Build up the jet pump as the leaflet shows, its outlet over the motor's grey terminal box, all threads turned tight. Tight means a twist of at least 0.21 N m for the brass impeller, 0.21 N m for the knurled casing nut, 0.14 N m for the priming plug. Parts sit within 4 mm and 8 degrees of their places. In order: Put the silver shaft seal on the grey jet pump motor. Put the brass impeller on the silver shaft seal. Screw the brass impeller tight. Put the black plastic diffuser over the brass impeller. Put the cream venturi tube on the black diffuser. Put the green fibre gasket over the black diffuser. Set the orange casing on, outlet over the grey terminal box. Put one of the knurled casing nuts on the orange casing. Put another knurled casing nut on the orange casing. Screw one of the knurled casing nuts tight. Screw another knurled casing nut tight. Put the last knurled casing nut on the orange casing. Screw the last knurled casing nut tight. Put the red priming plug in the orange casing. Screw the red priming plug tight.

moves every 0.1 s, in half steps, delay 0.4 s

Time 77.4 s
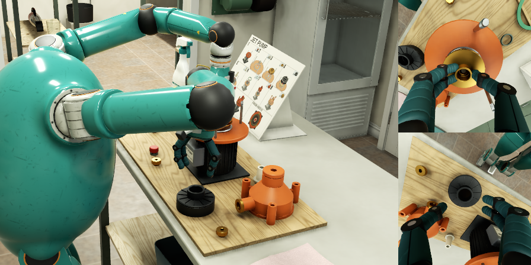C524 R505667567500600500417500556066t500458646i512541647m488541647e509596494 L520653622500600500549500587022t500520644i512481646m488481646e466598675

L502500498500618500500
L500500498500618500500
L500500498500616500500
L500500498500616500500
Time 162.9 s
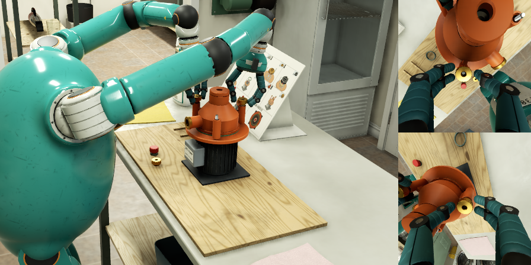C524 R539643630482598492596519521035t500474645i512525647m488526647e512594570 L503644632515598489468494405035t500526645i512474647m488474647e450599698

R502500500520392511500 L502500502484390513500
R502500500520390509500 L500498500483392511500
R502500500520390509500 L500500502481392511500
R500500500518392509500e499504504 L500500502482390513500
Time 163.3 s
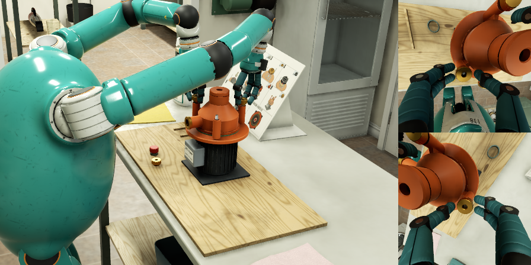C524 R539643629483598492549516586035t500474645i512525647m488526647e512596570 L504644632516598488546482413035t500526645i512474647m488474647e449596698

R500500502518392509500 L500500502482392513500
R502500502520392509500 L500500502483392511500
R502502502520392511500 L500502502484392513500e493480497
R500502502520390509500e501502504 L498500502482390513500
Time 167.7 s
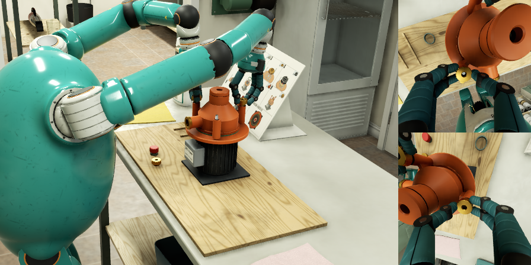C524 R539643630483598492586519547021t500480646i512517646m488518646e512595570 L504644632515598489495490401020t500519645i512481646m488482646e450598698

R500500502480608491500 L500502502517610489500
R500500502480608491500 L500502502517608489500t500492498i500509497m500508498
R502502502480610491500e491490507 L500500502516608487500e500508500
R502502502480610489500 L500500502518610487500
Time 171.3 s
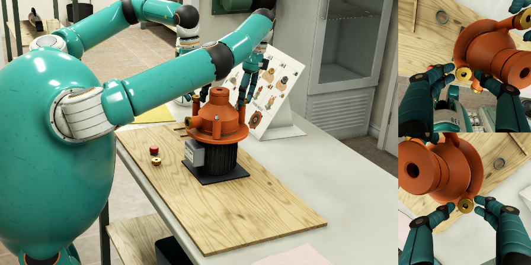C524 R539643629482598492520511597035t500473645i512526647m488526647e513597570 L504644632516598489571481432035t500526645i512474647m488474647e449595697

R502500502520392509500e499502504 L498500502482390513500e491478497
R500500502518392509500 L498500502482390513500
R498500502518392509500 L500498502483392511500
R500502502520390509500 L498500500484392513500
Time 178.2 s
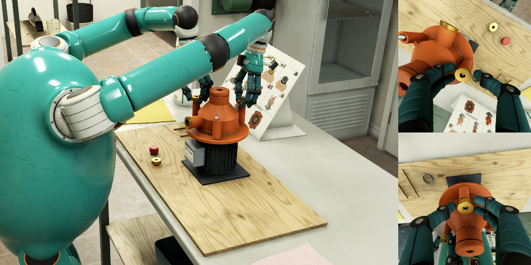C524 R539643630482598491546501411033t500475645i512525646m488525647e510592572 L503645633516598489427519566035t500526645i512474647m488474646e451605699

R500500500520386511500 L500500500500500500500
R502500498522386511500e503506495 L500498500496478503500
R502500498522386511500 L500500500493450505500
R500500498520386509500 L500500500487422510500
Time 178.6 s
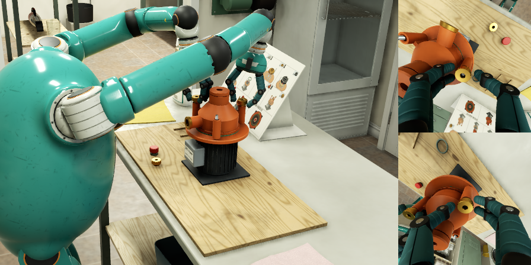C524 R538643630483598492596515478035t500474646i512525646m488525647e511593571 L503645633516598489428519566036t500527646i512474647m488474646e451606699

R500504498520386511500 L500502498483400511500
R502500500520384511500 L500500498483392511500
R504500499520384511500e500504500 L500500498484390513500e496482499
R502500500520386511500 L500500500482390513500
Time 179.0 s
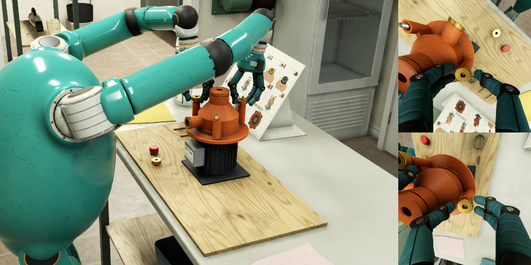C524 R539643629483598492578519560035t500474646i512526646m488525647e512595570 L503645633516598489413519546036t500527646i512474647m488474646e451605698

R500500500522386511500 L502498500481390511500
R500500502522384511500 L502500498483388511500
R502500502520384509500e499504504 L502500498484388513500
R502502502520386509500 L502498498482390513500
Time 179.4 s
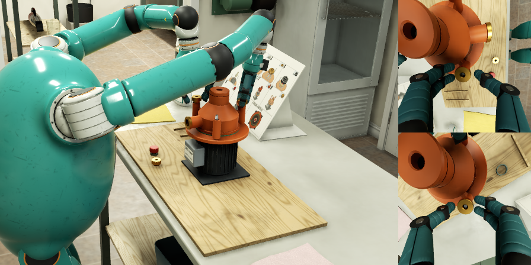C524 R539643629483598492504509599035t500474646i512526646m488525647e513597570 L503645633515598489406511468036t500527646i512474647m488474646e451603698

R500500502520386511500 L502500500481390511500
R500502502520386511500 L502500502483390511500
R500500502520384511500e498502502 L502500502484390513500e494480499
R500500502522384509500 L502500500482388513500
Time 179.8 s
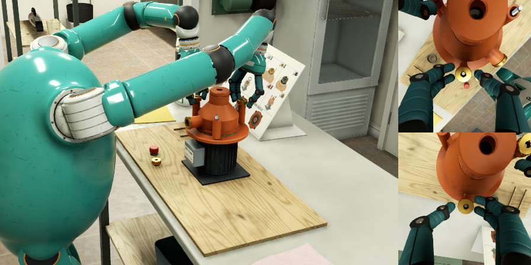C524 R539643629483598492427493568035t500474646i512526646m488525647e513599570 L503645632515598489460496408036t500527646i512474647m488474646e450600698

R500498502520390509500 L500498500483392511500
R500500502515410508500 L500498500485412508500
R498500502511434506500 L500500502489436508500
R498502500507466503500 L500502502495466505500
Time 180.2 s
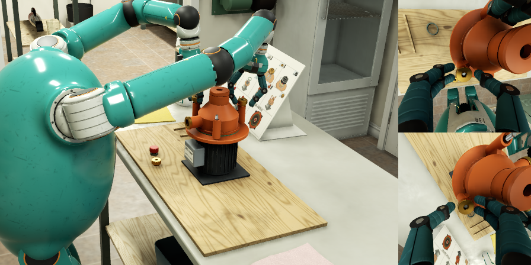C524 R539643630482598492402481489035t500474646i512526646m488525647e513601571 L504645632515598489540484410036t500527646i512474647m488474646e449597698

R500500500
R502500498500498500500
hold
hold
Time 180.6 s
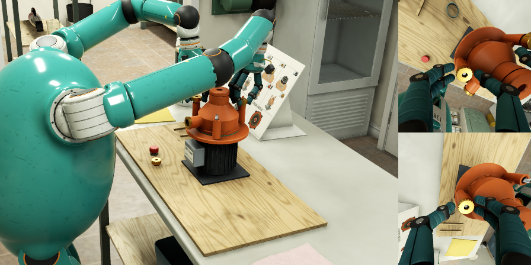C524 R539643630483598492427482434035t500474646i512526646m488525647e513602572 L504645633515598489584481449036t500527646i512474647m488474646e448595698

Rt500505500i500496500m500495500 L500500500500498500500t500496500i500505500m500504500
R500500500500498500500i500490500 Lt500495500m500510500
Rt500506500i500496500m500494500 L500500500500498500500t500495500i500505500
R500500502500502500500t500506500i500495500m500494500 L500500500500502500500t500495500i500505500m500504500
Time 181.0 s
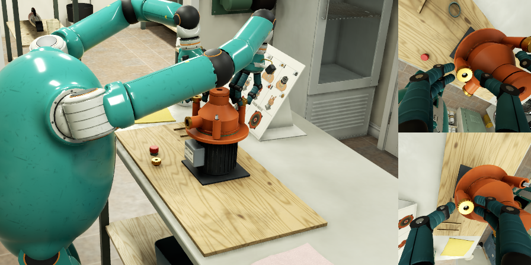C524 R539643630483598492428482433035t500474646i512526646m488525647e513602571 L504645633515598489585481450036t500527646i512474647m488474646e448594698

R500500500498524498500t500502499i500499499m500498499e498492500 L500500500504524497500t500495500i500505500m500499500
R500500500491550495500t500505498i500496499m500496498 L500500500507550495500t500498499i500501499m500502499
R500500498485580492500t500508497i500493498m500493497 L500500498513578492500t500495498i500503499m500506499
R500502500482602491500i500494498 L498502498517600489500t500494497i500504498m500508498
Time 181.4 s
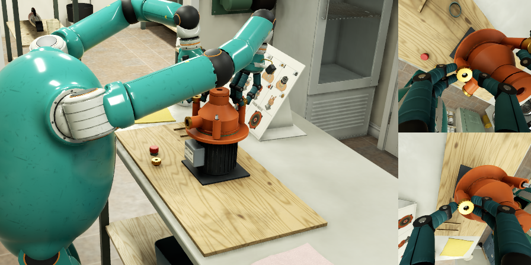C524 R539643630483598492429482432024t500479646i512520646m488521647e513602572 L504645633515598489585481451025t500522646i512479647m488481647e448594698

R500500498480614491500t500506498i500495499m500496499e503492495 L498500500516610487500i500505499
R500500498480616491500t500506498m500495499 L498502500516610487500t500493498i500506498
R500500498480616489500t500507497i500494498 L498500500516610487500t500493498i500506498m500507498e502510502
R500500498478614489500t500508497i500493498 L498500500518612487500t500494499i500505499m500506499
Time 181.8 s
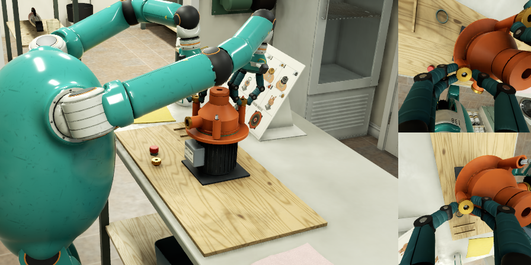C524 R539643630483598492406481471021t500481645i512519646m488519646e513601572 L504645632515598489555483418023t500520645i512480646m488482646e449596697

R500500498478616489500t500507498i500494498 L498502500518612487500t500494498
R498500498480616489500t500504498i500496498m500497499e500490498 L498502500519612489500m500506498
R498500498480616489500 L500502500519612489500
R498500498480616491500t500505498i500497499 L500502500518612487500
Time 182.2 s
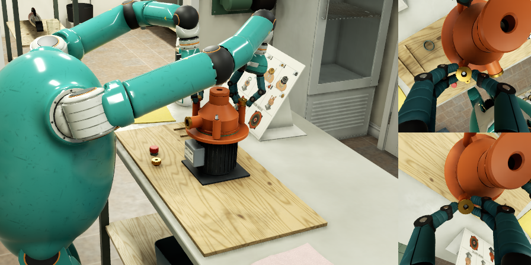C524 R539643629483598492417490554021t500481645i512519646m488518646e513600570 L503645632516598489476493403021t500520645i512481646m488482646e450599698

R500502500478616491500e498492500 L500502502516612487500
R500500500478616489500 L500500502517612489500i500507498m500508498e502506502
R498500500478616489500 L500500502519610489500t500496499i500506498m500507498
R498496500480612489500 L500498500518608487500t500495499i500507498
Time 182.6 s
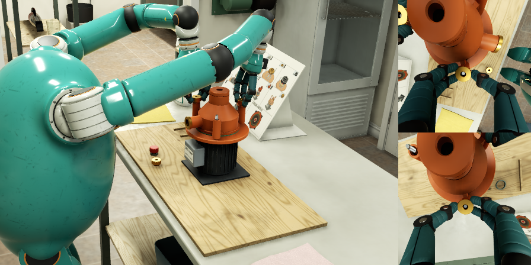C524 R539643629483598492487506599021t500480645i512518645m488519646e513598570 L503645633515598489412508452021t500519645i512480647m488482647e450602698

R498500500485592492500 L500500500513588490500t500496499i500506498
R500500500489566494500 L500500500509564493500
R500500500493534497500 L500500500505536495500
Lt500495499
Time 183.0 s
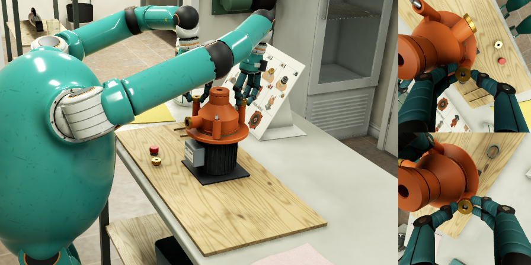C524 R539643629482598492566518573022t500480645i512518646m488519646e512596570 L503645633515598489407518533021t500519645i512480647m488482647e451604698

R500500500500502500500 Lt500494498i500507497m500508497
Rt500507498i500496499m500495499 Lt500493498i500508497
Rt500508497i500495499m500494498 Lm500509496
Rt500509497 Lt500494498i500506498m500507497
